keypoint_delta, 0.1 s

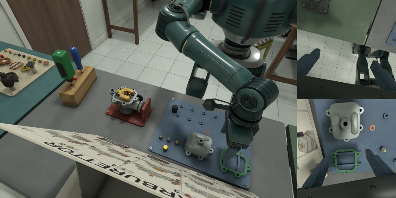R 234 477 266, 0 100 1, 24 -1 97, 80. L 642 256 313, 0 100 0, -93 0 37, 110. Base. Camera 563, 0 73 68, 100 0 0

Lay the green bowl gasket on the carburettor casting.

R533513483485499504515500495 L500500500 B500500500
